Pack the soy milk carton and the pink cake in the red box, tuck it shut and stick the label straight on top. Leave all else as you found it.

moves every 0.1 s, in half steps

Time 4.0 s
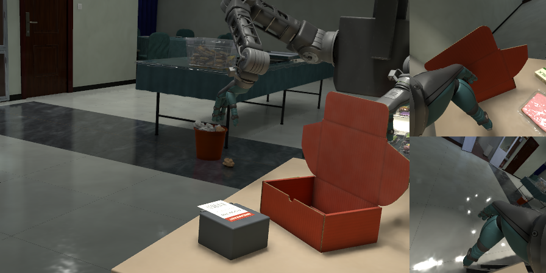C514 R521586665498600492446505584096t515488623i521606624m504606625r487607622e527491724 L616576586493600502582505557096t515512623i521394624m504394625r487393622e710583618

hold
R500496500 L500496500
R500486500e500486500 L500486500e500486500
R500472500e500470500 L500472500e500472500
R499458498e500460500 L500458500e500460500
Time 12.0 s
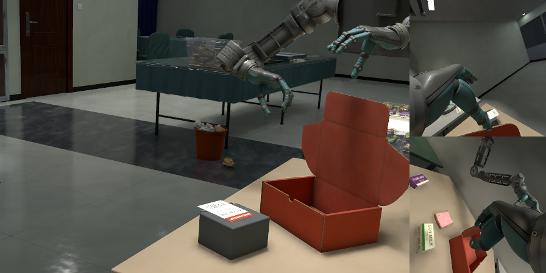C514 R556570633517587453594471482035t515522624i521571626m504572625r488572622e540545743 L588527583438578494567557548096t515512623i521394624m504394625r487393622e701556628

R518548491500474521500
R511526495
hold
hold
hold
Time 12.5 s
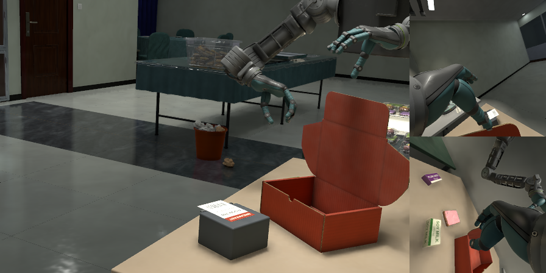C514 R558575632515588455597478490035t515522624i521571626m504572625r488572622e540546739 L588527583438578494567557548096t515512623i521394624m504394625r487393622e701556628

B503500500
B512500498
R498498499498500501500 B526500496
B540500494
B552500492
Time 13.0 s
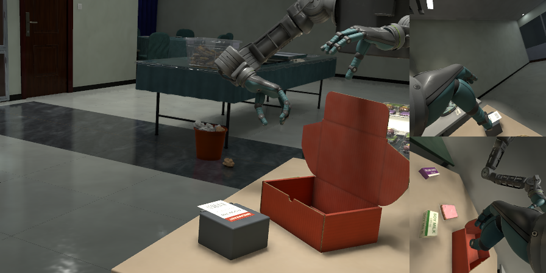C514 R551575623515588454597478489035t515522624i521571626m504572625r488572622e536546732 L581528573438578494567557548096t515512623i521394624m504394625r487393622e696556620

B560501491
R499500498 B564501490
B563501490
B558502491
B549502492
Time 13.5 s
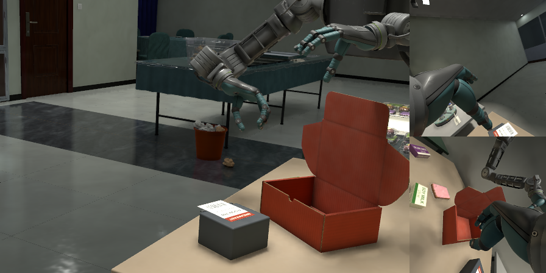C514 R533575598513588453597478486035t515522624i521571626m504572625r488572622e522546709 L561527548438578497569557545096t515512623i521394624m504394625r487393622e678556590

B537501494
B524501496
hold
hold
hold
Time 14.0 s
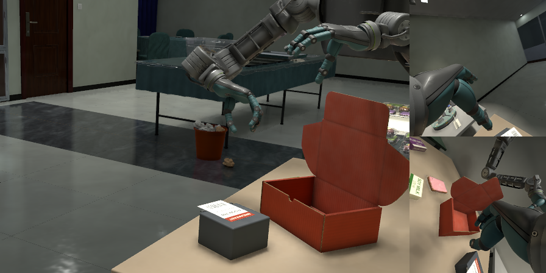C514 R529575593513588454596478485035t515522624i521571626m504572625r488572622e517546700 L556527542438578497569557545096t515512623i521394624m504394625r487393622e672556580

hold
hold
hold
hold
R519520480493486504500
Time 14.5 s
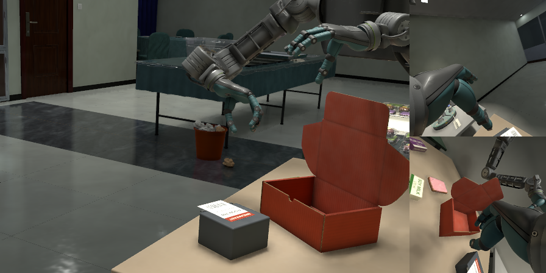C514 R529575593513587453597478486035t515522624i521571626m504572625r488572622e517546701 L556527542438578497569557545096t515512623i521394624m504394625r487393622e672556580

R538540458488474510500
R549548442487466512500
R546548443492466515500
R541546448499466517500
R538542453507468517500
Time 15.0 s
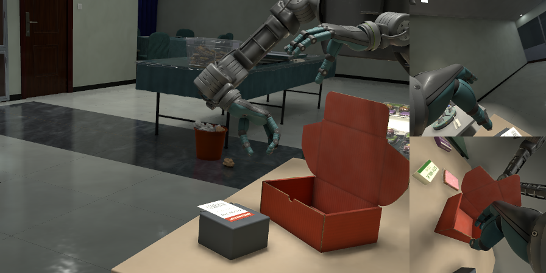C514 R540587579517586452598490516035t515522624i521571626m504572625r488572622e521550683 L556527542438578497569557545096t515512623i521394624m504394625r487393622e672556580

R536538458513470517500
R533536465518472518500
R531534472522474518500
R529534477524476518500
R525542480523478516500
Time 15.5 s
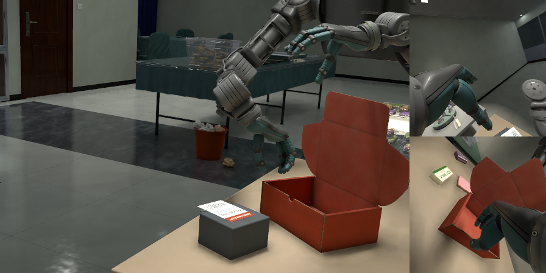C514 R548597572513595472592499539035t515522624i521571626m504572625r488572622e526546661 L556527541438578497569557545096t515512623i521394624m504394625r487393622e672556580

R520548484520482513500
R512534490513490509500
hold
hold
hold
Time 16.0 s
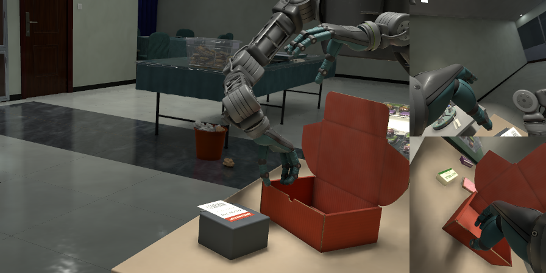C514 R550603570509598480590501544035t515522624i521571626m504572625r488572622e531544652 L556527542438578497569557545096t515512623i521394624m504394625r487393622e672556580

hold
hold
R500518500t500503500i500497500m500499500r500497500
R498534501502500499500t501511498i500493499m500497499
R500542500t500504499i500496499m500498499
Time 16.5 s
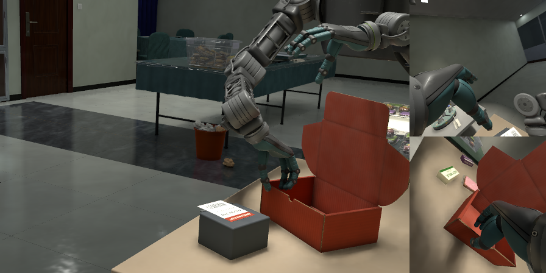C514 R550607570510598481590500544030t515525624i521569626m504571625r488570622e532544651 L556527541438578497569557545096t515512623i521394624m504394625r487393622e672556580

R499536498t501511497i500493498m500496499
R498534501t499496501i500502501m500499501
R500532500i500503501m500499501
R500522500i500504501
hold
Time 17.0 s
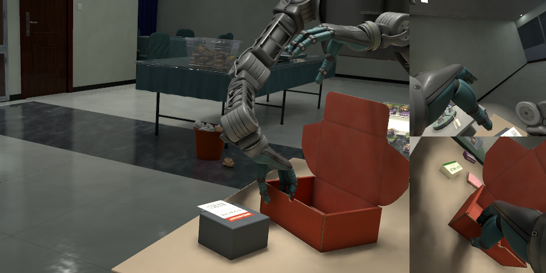C514 R550615570510598481590500544028t515526624i521568625m504568625r488569622e535545649 L556527541438578497569557545096t515512623i521394624m504394625r487393622e672556580

hold
Rt500505500i500495500m500495500r500495500
hold
Rt500505500i500495500m500495500r500495500
Rt500504500i500494500m500495500r500495500
Rt500504500i500495500m500495500r500495500
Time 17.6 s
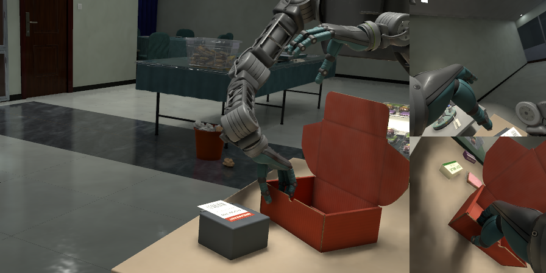C514 R550615570510598481590500544017t515531624i521562626m504563626r488563622e535545649 L556527541438578497569557545096t515512623i521394624m504394625r487393622e672556580

Rt500504500i500494500m500495500r500494500
Rt500504500i500494500m500494500r500494500
Rt500504500i500494500m500494500r500494500
Rt500504500i500494500m500494500r500494500
Rt500505500i500495500m500495500r500495500
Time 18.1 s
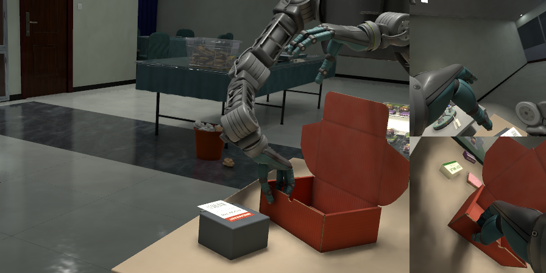C514 R550615570510598481590500544002t515537624i521554626m504554626r488554622e535545649 L556527541438578497569557545096t515512623i521394624m504394625r487393622e672556580

Rt500505500
Rt501508497i500494497m500498498r500494499
Rt503522490i499487494m500494496r501496498
Rt505535481i498481490m501490494r501494497
Rt505539478i498481489r501494497
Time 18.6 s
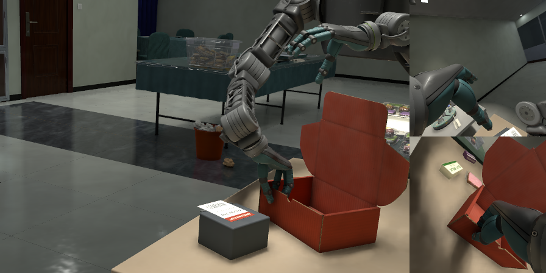C514 R550615570509598481590500544000t515537625i522549625m504551624r488550622e535545649 L556527541438578497569557545096t515512623i521394624m504394625r487393622e672556580

R501500502500502500500t505540478i497479489m501490495r501496498
R502500520500516500500t505538479i498477488r501496498
R503502539500532500500i498475488
R501502554500540500500t504536480i497474487
R505500551499542498500
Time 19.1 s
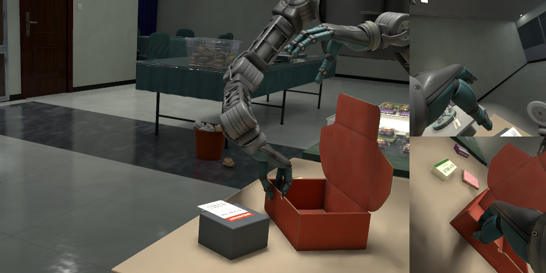C514 R550615577505598480596500527000t516540624i521552626m505550625r488549621e531550661 L556527542438578497569557545096t515512623i521394624m504394625r487393622e672556580

R508502548499542498500
R512502547500540500500
R514502546500540500500e488512587
R515502544500540500500
R516502541500542500500
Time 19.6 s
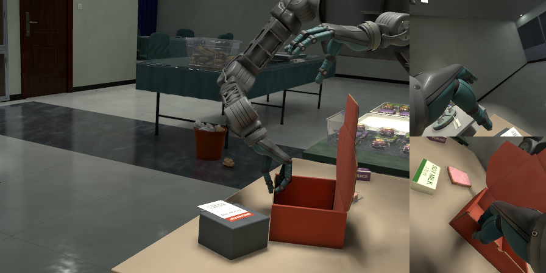C514 R553615589498598479600500491000t516539624i522551626m505550625r488549621e527555684 L556527541438578497569557545096t515512623i521394624m504394625r487393622e672556580

R518502539500542500500
R521504536498540501500
R522504533498540501500
R524504532500540500500
R526504530500542500500
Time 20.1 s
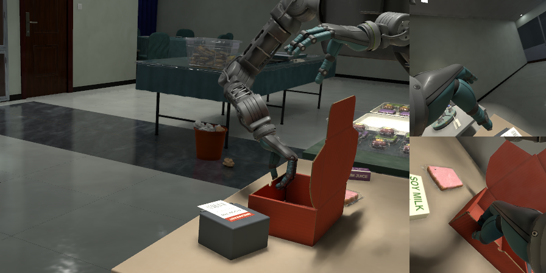C514 R558615598490598481590500456000t516539624i522551626m505550625r488549621e529556702 L556527541438578497569557545096t515512623i521394624m504394625r487393622e672556580

R526504526500542500500
R528504523500540500500
R529504521500540500500e548520542
R528504519500542500500e559524539
R529504514502542499500e566524533
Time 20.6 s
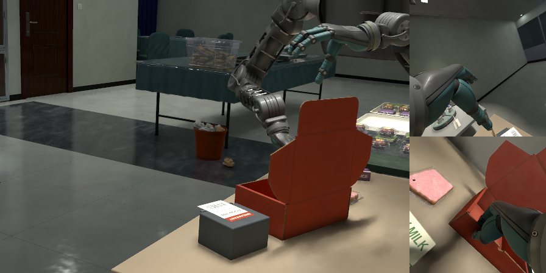C514 R565614604485598485568499426000t516539624i522551626m505550625r488549621e539560714 L556527541438578497569557545096t515512623i521394624m504394625r487393622e672556580

R528504510502540499500e574524526
R529504506501540502500e582526522
R530504504501542502500
R530504502501542502500
R529504498500540500500
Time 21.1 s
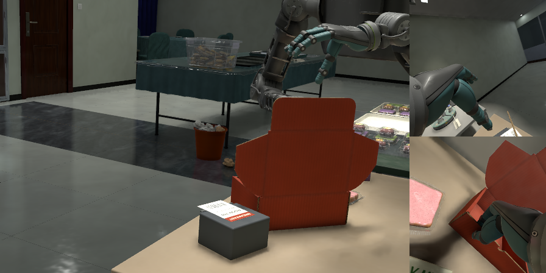C514 R572615606481598492536499407000t516539624i522551626m505550625r488549621e560566720 L556527541438578497569557545096t515512623i521394624m504394625r487393622e672556580

R527504494500540500500
R527504492502542501500
R524504491502542501500e575506484
R524504489502540501500e542506479
R518502484501540502500e521508473
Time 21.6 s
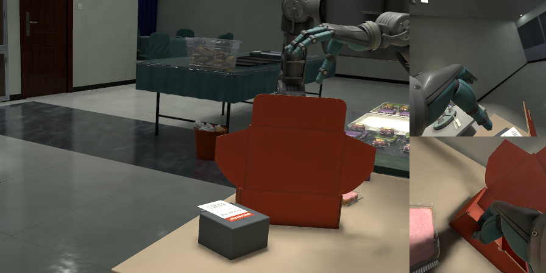C514 R578615604479598500501500400000t516539624i522551626m505550625r488550621e579568718 L556527541438578497569557545096t515512623i521394624m504394625r487393622e672556580

R518502482500542500500t503537480m500491496r500497499e513510465
R519502480500542500500e507510460
R515502479500540500500e503510453
R512502476500540500500e497510449
R507502475502542499500e493510442
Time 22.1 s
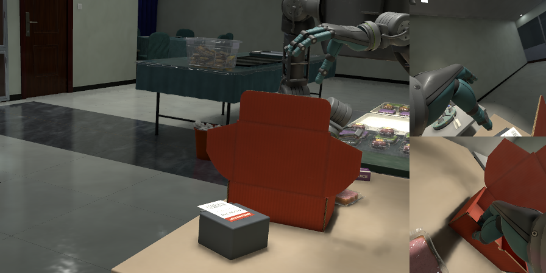C514 R581615600480598506468500405000t515539624i522551626m504550625r487550622e581571707 L556527541438578497569557545096t515512623i521394624m504394625r487393622e672556580

R507502475502542499500e490508438
R506502477500538500500e491506440
R504502484500524500500e495502462
Re497500484
hold
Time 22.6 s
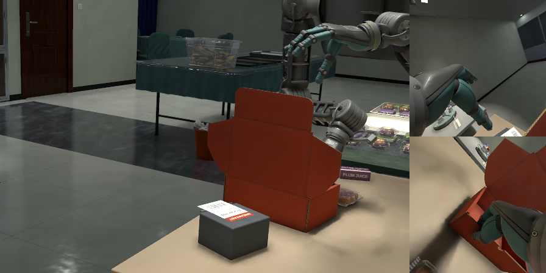C514 R583615595483598512442500419000t515539624i522551626m504550625r487550622e579572696 L556527541438578497569557545096t515512623i521394624m504394625r487393622e672556580

R501502502
hold
Lt500503499i500496498m500498499
Lt500511495i500488494m500492496r500495498
Lt500518489i500482489m500488492r500489494
Rt504538479r501496498 Lt504521485i500478484m500481486r500480486
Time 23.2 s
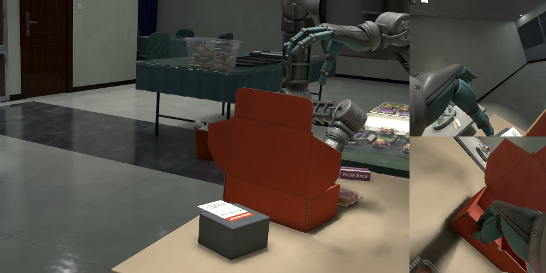C514 R583615595483598512442500418000t516539624i522551626m504550625r487550622e579572696 L556527541438578497569557545096t515526616i521384619m504385620r487386618e672556580

Lt500514488m500486489r500484488
Lt501508492i500491490m500490492r500491492
Lt497503497m500494495r500493494
Lm500496497
Rt502529486i497481491m500493497r501497499 L502504501t499496504i500507506m500504504r500504504
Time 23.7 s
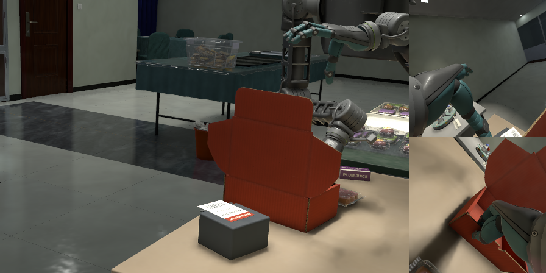C514 R583615595483598512442500418000t516539624i522551626m504550625r488550621e579572696 L556527541438578497569557545096t515536606i521370607m504370608r487370605e672556580

Rt500511497i499493498m500498499r500499500 L522520510505492503500t500489509i500511509m500510509r500505504
Rt500499500i500501500m500501500r500501500 L541536519507486504500t500492506i500504502m500502501r500506505
Rt500497500i500503500m500503500r500504500 L552548526509484503500t500499500i500504503m500504503r500505504
R501500502t500496499i500506500m500506500r500504499 L550548529509484503500t500500501i500502502m500503502r500505504
R500484500t500485499i500520500m501513500r500516501e486502494 L548548530511484503500t500500501i500503503
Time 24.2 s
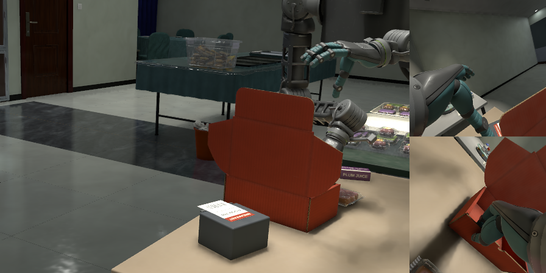C514 R583615595483598512442500419005t515534624i522553626m504555625r488553621e579572696 L567537547436576495561555556096t515530613i521379615m504378616r487379613e681563592

R500464500t500494500i500513499m500507500r500507500e471502488 L548546530511484501500t500498502i500503502
R498442499501498502500t500487500i500517499m500514500r500516500e475500486 L547544532510484499500t500498501i500501501m500501501
R496430499501494502500t500481500i499519499m500520500r500517500e485498490 L545544533510486499500t500497501i500503501m500501500
R490436503497482503500t500476500i499524500m500526500r500525501e473498502 L546544534510488497500t500488506i500509504m500505502
R483452505495470506500t500483500m500521500e445496510 L546544534510488497500t500499501i501500500m500500501
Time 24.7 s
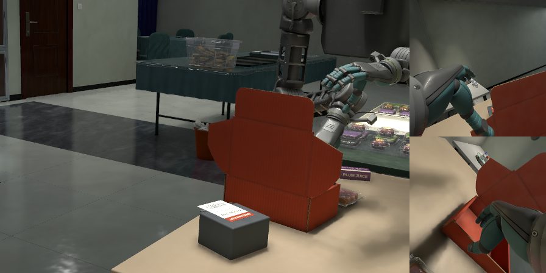C514 R582601595481598510447499415054t515511625i521581625m504579625r488577622e573572694 L578547554436577494554550568096t515524616i521384617m504381617r487380614e691569610

R476468505497464509500m500512500r500514499e431494514 L542546538511488495500i500497499m500499500
R474476504498462509500e434490515 L539548539511488495500
R478482502498462509500t500499500r500504499e439488520 L536550537508490493500
R476486505499462511500 L532552537508492491500
R476490505500462513500 L525556536509492489500
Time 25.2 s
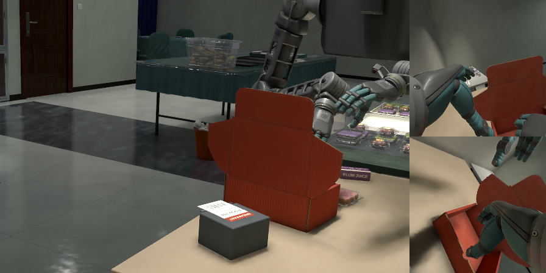C514 R575594596470595499482493402073t515503624i521590625m504590625r488591621e556569699 L589562565442581494549540577096t515526616i521381616m504380617r487380614e700570627

R476492503500462513500 L519558536509494489500
R476494503501462512500 L513560536507496489500e523492535
R476496505501464512500 L510562535507496488500e528492517
R476496503502464514500 L508562533507496488500e521492515
R476498503502464514500 L503564532507498488500
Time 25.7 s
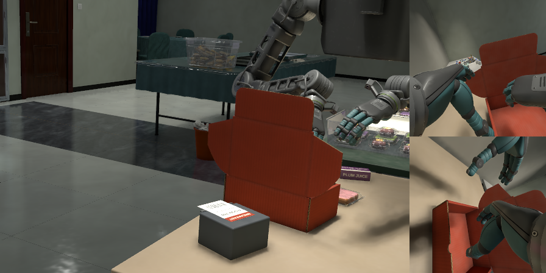C514 R569593596461591488516494401073t515503624i521590625m504590625r488591621e541563703 L592577575451587498549530582096t515526616i521381616m504380617r487380614e705568636

R476500505505464515500 L499564532507500488500
R478500504505468515500 L496560530507500488500e501500510
R486500502503480510500 L497538518e501500498
R494500500501492504500 L500516506501500496500e503500495
L502500499
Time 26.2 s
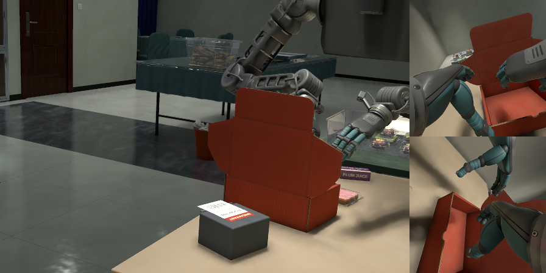C514 R565592596456588483535499406073t515503624i521590625m504590625r488591621e532558704 L592588580457590501551524583096t515526616i521381616m504380617r487380614e706568639

hold
B498500499
B490500494
B476499485
B460497475
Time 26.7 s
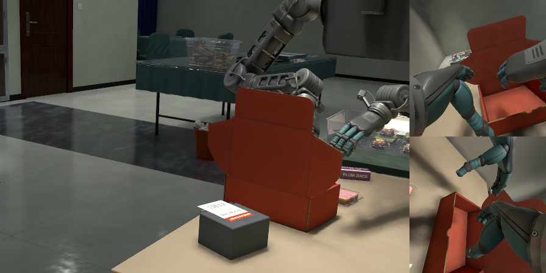C514 R566592603455588484532499405073t515503624i521590625m504590625r488591621e534558709 L592587585457590502553524581096t515526616i521381616m504380617r487380614e708568640

B449496468
B445495466
B449494468
R499500498 B460494475
B476496485
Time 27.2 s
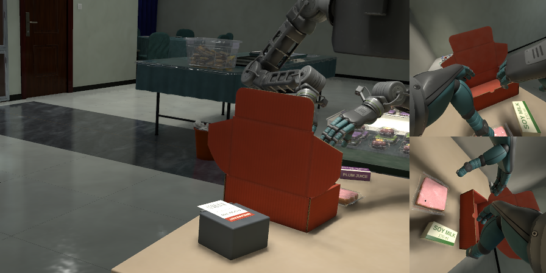C514 R571593634454588489522499402073t515503624i521590625m504590625r488591621e551558743 L595588614458590507562523575096t515526616i521381616m504380617r487380614e716568655

hold
hold
hold
hold
hold
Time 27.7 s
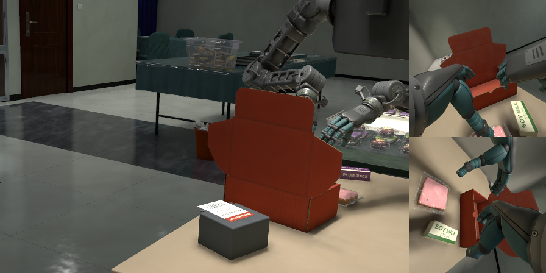C514 R571593634454588489521499402073t515503624i521590625m504590625r488591621e552558745 L595587614458590507562524575096t515526616i521381616m504380617r487380614e716568656

hold
hold
R498522507495488504500 L502528514502498501500t500499500i500501501m500501501r500501501
R496544514488478508500 L508558527506498498500
R504562520488472508500 L516572533504498484500
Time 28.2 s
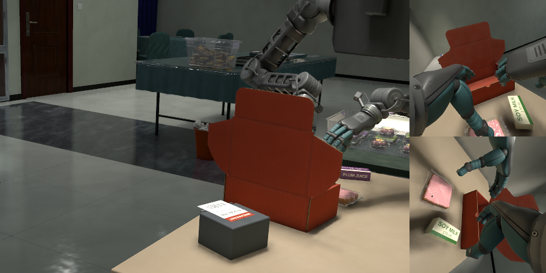C514 R571598636452585480531495405073t515503624i521590625m504590625r488591621e551556750 L596595618459591508562521576096t515525616i521382617m504381618r488381614e717567659

R515562516490472503500 L523568522500500471500e498500501
R521556508493474498500 L527564513499502463500e497504476
R521550506494480495500 L529564508497502463500e493506471
R514554504497486497500 L524570510499502467500e487506485
R505560503499492498500 L520574511498502473500e486506496
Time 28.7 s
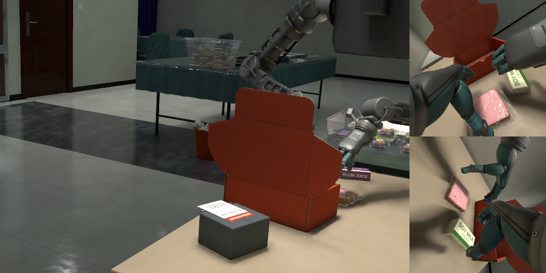C514 R575613637458585467548490413073t515503624i521590625m504590625r488591621e550553755 L604613621487599508566503575096t515525616i521382617m504381618r488381615e716568657

R499542498 L510548505500500485500
L504518501
L500502500
hold
R500502500 L500502500
R495514497 L498518501
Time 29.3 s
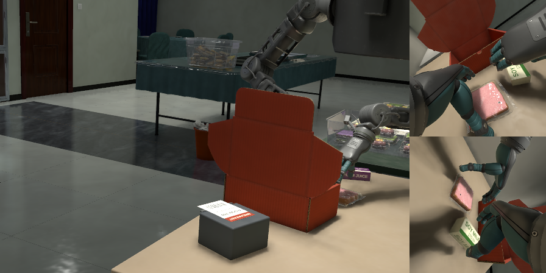C514 R575617637458585467548490413073t515503624i521590625m504590625r488591621e551554754 L605617622491599508566500575096t515525616i521382617m504381618r488381615e715568657

R492528494 L498536501
R492534494 L498542501
R496532495 L500540500
R499528498 L500536500
R500526500 L500530500
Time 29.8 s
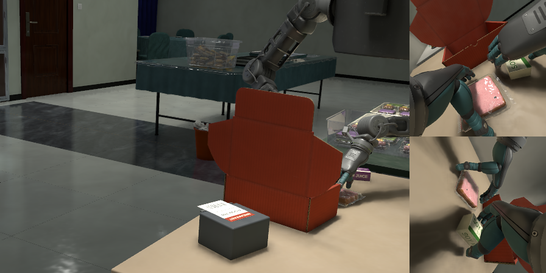C514 R574624636458585467548490413073t515503624i521590625m504590625r488591621e553556753 L605627622491599508566500575096t515525616i521382617m504381618r488381615e714568658

L500518500
R500506500
Rt501501500
Rt501506500i500494500m500494500r500494500 Lt500498502i500508505m500506504r500507504
Rt501512500i500488500m500488500r500488500 Lt500489507i500514508m500513507r500513507
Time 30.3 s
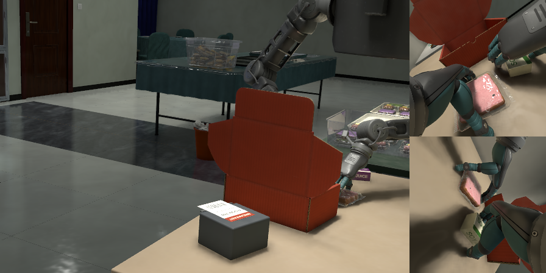C514 R574626636458585467548490413072t514503624i521589625m504590625r488590621e554557752 L605629622491599508566500575096t515524616i521383618m504382619r488382615e713568658

R500502500499498498500t501512500i500488500m500488500r500488500 Li500514507r500513506
Rt502512500i500488500m500488500r500488500 L501502502499500498500t500490505i500515504m500514504r500512504
Rt502511500i500495500m500495500r500495500 Lt500485504i500511502m500515503r500510501
Rt501504500i500495500m500495500r500495500 Lt500486502m500514502r500512500
Rt502500500i500499500m500499500r500499500 Li500505500r500505500
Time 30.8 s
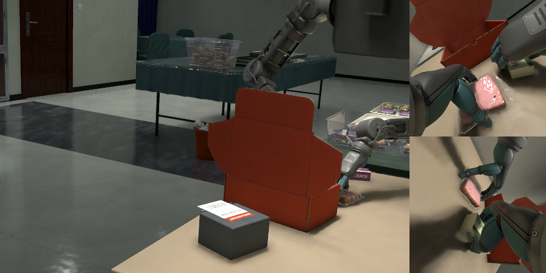C514 R574626636459585467549490413045t514515624i521575626m504575626r488576622e554557752 L604628621491599506566502575094t515508624i521403625m504395624r488403621e713568658

Rt502503499i500497499m500498499 L506508505t500494501i500505500r500505500
Lt500492501
Rt502507500i500496500m500497500 Lm500507501r500504500
Ri500497500m500497500 Lm500507501
Rt501506500
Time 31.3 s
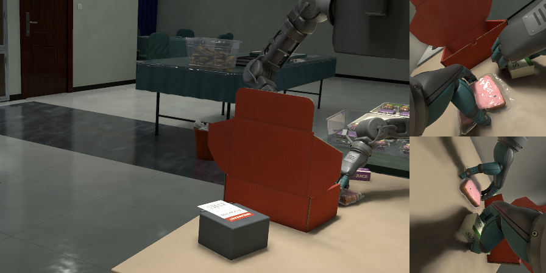C514 R574626636459585467549490413044t514515624i521574625m504575626r488576622e554557752 L604628622491599506566502575089t515505624i521406625m504397624r488405621e713568658

Rr500499500 Lm500507501
Lm500507501
Lt500493501i500503500m500503501r500503500
Lt500490501i500505500m500504501
R500498500 L503508503
R500490500 L503498503t500490501r500503500
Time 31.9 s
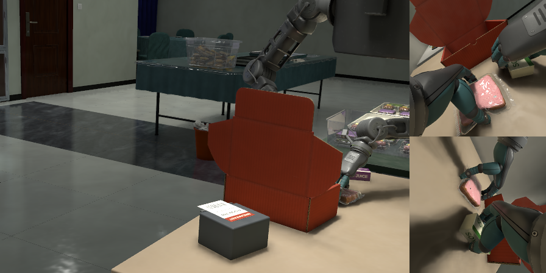C514 R574626636459585467549490413044t514515624i521574625m504574626r488576622e554556752 L604628622491599506566501575085t515503624i521408625m505398624r488406621e713568658

R500478500 L503486503t500490501i500504501m499506501r500504501
R500464500 L503470503
R500460500 L500462500t500492501i500505501r500504500
R499472498 L498474499m500502500
L500490500r500503500
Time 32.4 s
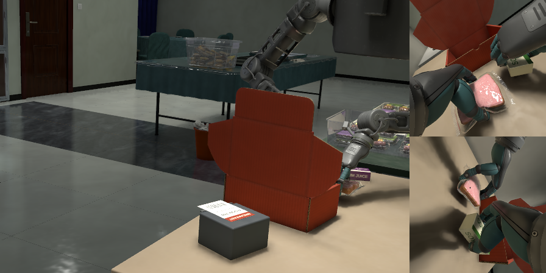C514 R574619636459585467549490413044t515515624i521574625m504574626r488575622e551554753 L605622622492599507566500575076t516498625i521409626m504403625r488409621e714568658

L500496500
hold
hold
hold
hold
R498500499 L499502498
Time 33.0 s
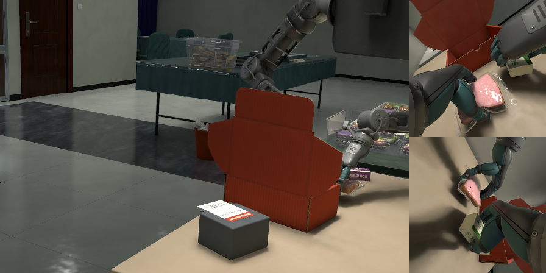C514 R574619636459585467549490413044t515515624i521574625m504574626r488575622e551554753 L605622622492599507566500575075t516497625i521410626m504404625r488409622e714568658

hold
Rt499506499r500499500
Lt499496500
hold
hold
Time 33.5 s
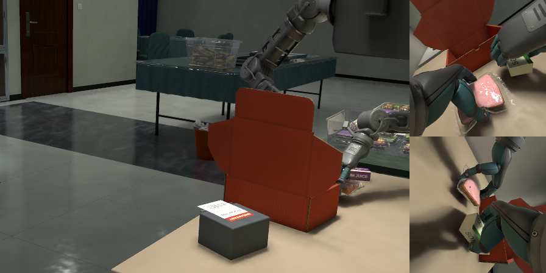C514 R574619636459585467549490413044t514515624i521574625m504574626r488575622e551554753 L605622622492599507566500575076t515498624i521410626m504404625r488409622e714568658

Lr500503500
hold
Lt500496500i500503500
Li500502500
hold
Lt500496500r500503500
hold
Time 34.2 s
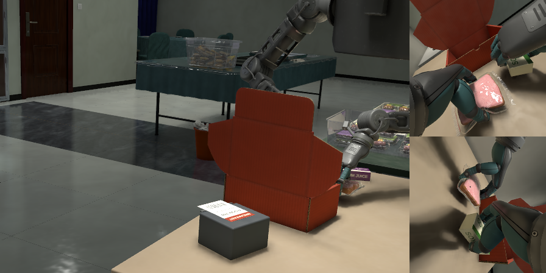C514 R574619636459585467549490413044t514515624i521574625m504574626r488575622e551554753 L605622622492599507566500575077t515499624i520409626m504404625r488410621e714568658

Lt500497500
hold
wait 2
Rt498506500
hold
hold
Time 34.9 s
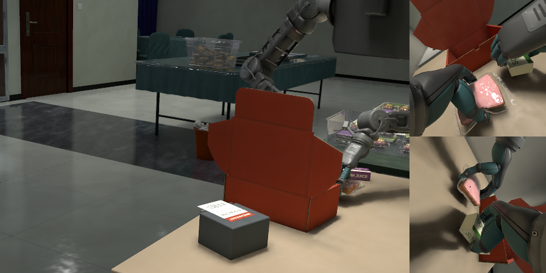C514 R574619636459585467549490413044t513515624i521574625m504574626r488575622e551554753 L605622622492599507566500575078t516499624i520409626m504404625r488410621e714568658

R500454500 L499456498
R498410501498500501500 L499412498497500503500t500493501i500504500m500501500e507498494
R493392498 L500396494493500506500t500492501
R490406495497498503500 L501410489492500507500t500491501i500505500
R483422486497494503500 L495430483492500509500m500501500r500503500
